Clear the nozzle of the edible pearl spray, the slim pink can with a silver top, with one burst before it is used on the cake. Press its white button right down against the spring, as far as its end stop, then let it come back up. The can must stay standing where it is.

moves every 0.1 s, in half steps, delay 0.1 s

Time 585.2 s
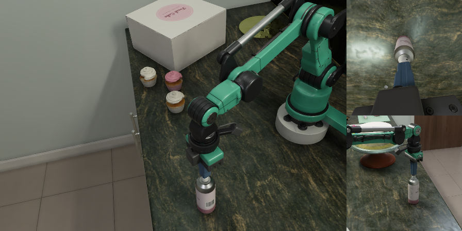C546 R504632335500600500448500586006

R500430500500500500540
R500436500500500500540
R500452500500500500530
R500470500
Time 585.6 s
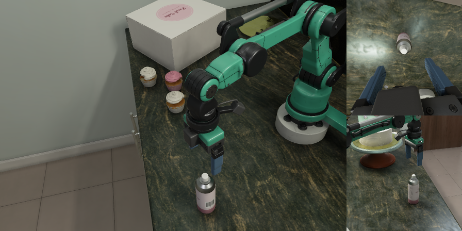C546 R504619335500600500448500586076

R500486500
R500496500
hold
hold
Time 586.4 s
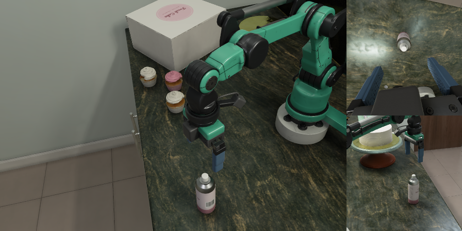C546 R504617335500600500448500586076

hold
hold
hold
hold
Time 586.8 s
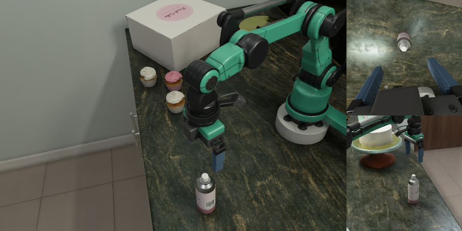C546 R504617335500600500448500586076

done
